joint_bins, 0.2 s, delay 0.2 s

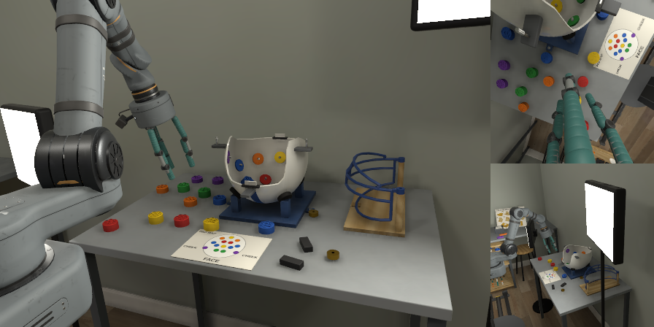R joints 10 -32 19 107 -32 52 48, 598 57 158, 25 -13 -96, -47 -88 0, 61. Torso joints 672. Base. Camera -196 -488 437, 88 38 -29, 38 -92 -7

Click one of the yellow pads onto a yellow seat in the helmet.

114 127 148 124 116 129 156 122 128 128 128 128
